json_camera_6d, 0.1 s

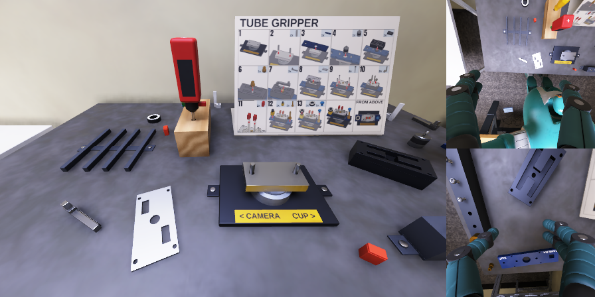R 433 -17 236, -1 80 61, 5 -61 79, 74, tips 0 -46 146, 12 44 147, -12 46 147. L -240 -282 1, 0 79 61, 100 0 0, 126, tips 0 75 145, 12 -74 147, -12 -74 147. Base. Head 0 38. Camera 235, 0 -79 -61
{"right": {"position": [0.433, -0.017, 0.236], "rotation": [-0.999, -0.035, 0.031, 0.046, -0.605, 0.795], "gripper": 0.074, "thumb": [0.000, -0.046, 0.146], "index": [0.012, 0.044, 0.147], "middle": [-0.012, 0.046, 0.147]}, "left": {"position": [-0.240, -0.282, 0.001], "rotation": [0.000, -0.614, 0.790, 1.000, -0.002, -0.002], "gripper": 0.126, "thumb": [0.000, 0.075, 0.145], "index": [0.012, -0.074, 0.147], "middle": [-0.012, -0.074, 0.147]}, "base": [0.000, 0.000, 0.000], "head": [-0.002, 0.659]}

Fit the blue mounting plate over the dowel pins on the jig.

{"right": {"position": [0.481, -0.016, 0.240], "rotation": [-0.907, -0.258, 0.332, 0.420, -0.551, 0.721], "gripper": 0.074, "thumb": [0.000, -0.046, 0.145], "index": [0.012, 0.045, 0.146], "middle": [-0.012, 0.045, 0.147]}, "left": {"position": [-0.240, -0.282, 0.001], "rotation": [0.000, -0.614, 0.789, 1.000, -0.002, -0.002], "gripper": 0.126, "thumb": [0.000, 0.075, 0.145], "index": [0.012, -0.074, 0.147], "middle": [-0.012, -0.074, 0.147]}, "base": [0.000, 0.000, 0.000], "head": [-0.002, 0.659]}
